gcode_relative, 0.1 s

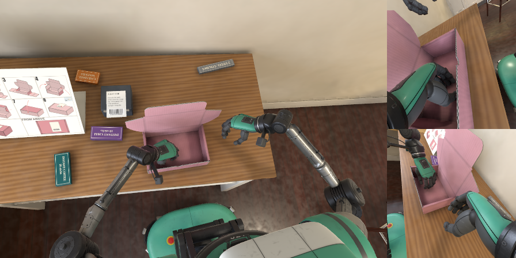R 426 -131 154, -25 19 -95, 75 65 -7, 31, tips 15 24 124, 21 70 125, 4 70 126, -13 71 121, -28 73 109. L 422 106 17, -7 -1 -100, -32 95 2, 22, tips 15 -28 124, 21 -65 125, 4 -66 124, -12 -68 122, -28 -70 109. Base. Camera 203 191 1105, 28 -19 -94, -23 -97 13

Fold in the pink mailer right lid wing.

T1 G91 G1 X0.0 Y0.0 Z0.0 A0.0 B0.0 C0.0 S31.5
T2 G91 G1 X0.0 Y0.0 Z0.0 A0.0 B0.0 C0.0 S33.4
T2 M100 (thumb) -0.6 1.2 0.6
T2 M100 (index) 0.3 -1.7 0.5
T2 M100 (middle) -0.8 -1.3 0.7
